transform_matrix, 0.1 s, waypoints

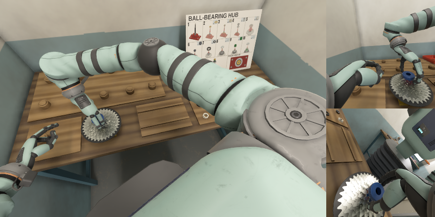R 428 -7 100, 0 1 -100, -100 -6 0, 54, tips 12 6 104, 18 73 106, 3 73 106. L 389 111 137, 17 -69 -71, -98 -5 -18, 0, tips 27 -66 80, 24 -92 102, 4 -34 54. Base. Camera 94 -42 578, 41 -34 -84, -58 -81 5
right matrix: 0.059 -0.998 -0.004 0.428 -0.998 -0.059 0.013 -0.007 -0.014 0.003 -1.000 0.100; gripper: 0.054; thumb: 0.012 0.006 0.104; index: 0.018 0.073 0.106; middle: 0.003 0.073 0.106
left matrix: -0.094 -0.982 0.166 0.389 -0.726 -0.047 -0.686 0.111 0.681 -0.185 -0.709 0.137; gripper: 0.000; thumb: 0.027 -0.066 0.080; index: 0.024 -0.092 0.102; middle: 0.004 -0.034 0.054
base: 0.000 0.000 0.000

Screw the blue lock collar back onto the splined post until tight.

right matrix: 0.559 -0.829 0.001 0.428 -0.829 -0.559 -0.005 -0.007 0.004 0.002 -1.000 0.100; gripper: 0.055
left matrix: -0.088 -0.981 0.172 0.389 -0.731 -0.054 -0.681 0.111 0.677 -0.186 -0.712 0.137; thumb: 0.028 -0.065 0.079
base: 0.000 -0.001 -0.001
